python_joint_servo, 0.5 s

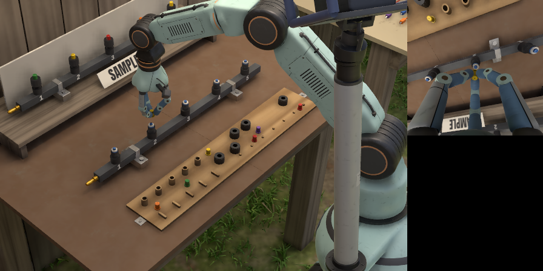R joints -14 35 73 -2 63 -29, 564 140 942, 0 0 -100, 73 69 0, 7, tips 0 -12 146, 10 5 146, -10 5 147. Torso joints 236. Base. Camera -495 1148 2109, 49 -57 -65, -75 -66 2
arm.servo_j([-0.239, 0.618, 1.269, -0.041, 1.097, -0.500])
arm.gripper.move(0.007)
arm.move_thumb(0.000, -0.012, 0.146)
arm.move_index(0.010, 0.005, 0.146)
arm.move_middle(-0.010, 0.005, 0.147)
torso.move(0.236)
base.move(0.000, 0.000, 0.000)

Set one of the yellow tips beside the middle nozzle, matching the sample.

arm.servo_j([-0.239, 0.625, 1.267, -0.042, 1.089, -0.498])
arm.gripper.move(0.000)
arm.move_thumb(0.000, -0.002, 0.141)
arm.move_index(-0.004, -0.002, 0.138)
arm.move_middle(0.004, -0.002, 0.138)
